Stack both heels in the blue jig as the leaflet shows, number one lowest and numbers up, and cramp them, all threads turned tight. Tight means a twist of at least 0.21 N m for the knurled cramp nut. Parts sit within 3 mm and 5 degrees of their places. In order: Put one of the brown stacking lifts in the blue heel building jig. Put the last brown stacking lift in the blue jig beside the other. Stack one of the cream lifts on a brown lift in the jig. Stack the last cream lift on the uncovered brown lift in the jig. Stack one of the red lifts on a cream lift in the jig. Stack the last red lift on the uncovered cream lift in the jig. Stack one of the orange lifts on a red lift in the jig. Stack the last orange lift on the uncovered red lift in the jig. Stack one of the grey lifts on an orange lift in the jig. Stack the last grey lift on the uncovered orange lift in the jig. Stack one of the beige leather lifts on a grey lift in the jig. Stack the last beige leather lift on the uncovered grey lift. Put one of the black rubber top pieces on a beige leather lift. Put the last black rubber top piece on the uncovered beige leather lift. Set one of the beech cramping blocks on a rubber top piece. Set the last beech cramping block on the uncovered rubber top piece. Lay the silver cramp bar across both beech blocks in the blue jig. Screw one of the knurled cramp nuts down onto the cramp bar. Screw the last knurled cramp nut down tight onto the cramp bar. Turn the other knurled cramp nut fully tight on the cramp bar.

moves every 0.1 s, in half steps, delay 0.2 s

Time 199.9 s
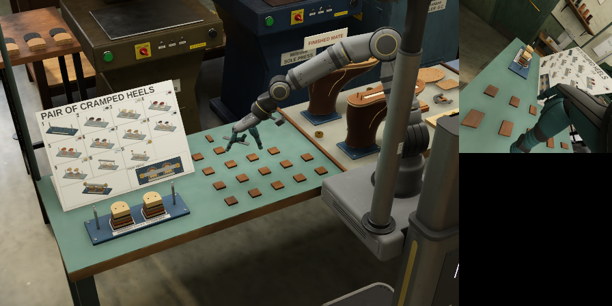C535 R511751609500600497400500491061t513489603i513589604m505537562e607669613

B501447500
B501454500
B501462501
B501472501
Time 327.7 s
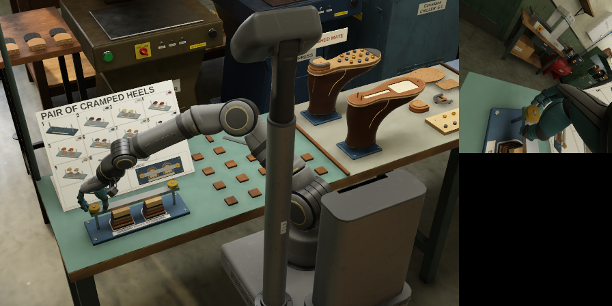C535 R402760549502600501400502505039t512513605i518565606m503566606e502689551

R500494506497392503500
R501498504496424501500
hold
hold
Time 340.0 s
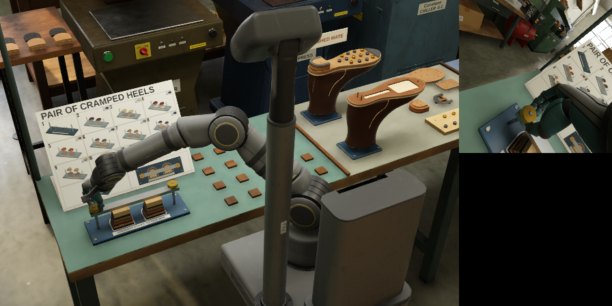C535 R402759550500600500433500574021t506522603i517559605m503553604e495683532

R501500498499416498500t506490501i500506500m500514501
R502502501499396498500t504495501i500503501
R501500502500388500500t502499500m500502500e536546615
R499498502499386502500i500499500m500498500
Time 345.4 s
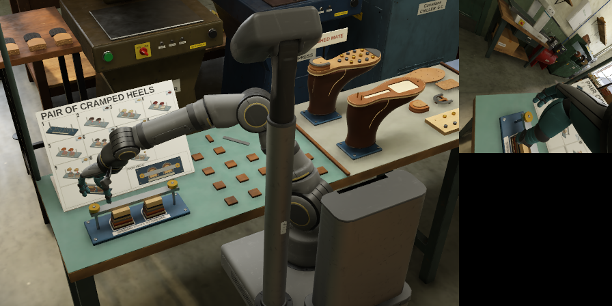C535 R410735532500600501411500545059t512503605i518575605m504576605e511670530

hold
hold
hold
hold
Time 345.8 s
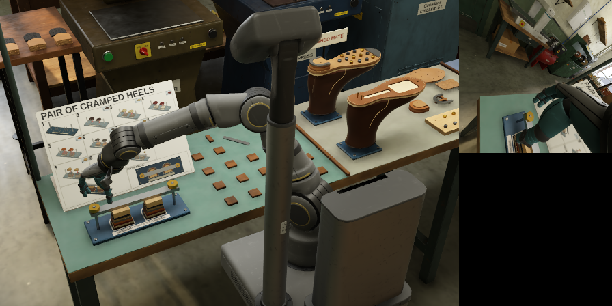C535 R411734531500600500411500545059t512503605i518575605m504576605e512670529

hold
hold
hold
hold
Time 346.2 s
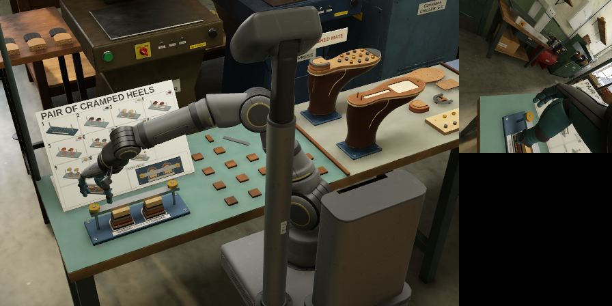C535 R411734531500600500411500545059t512503605i518575605m504576605e512670529

hold
hold
hold
hold
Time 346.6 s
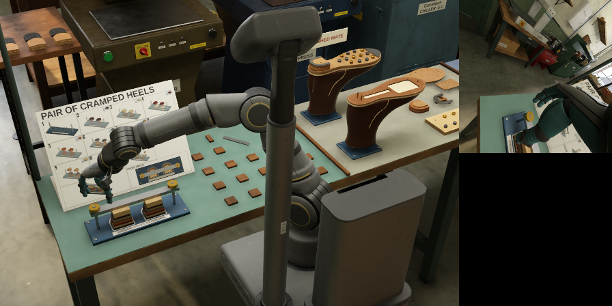C535 R411734531500600500411500545059t512503605i518575605m504576605e512670529

done
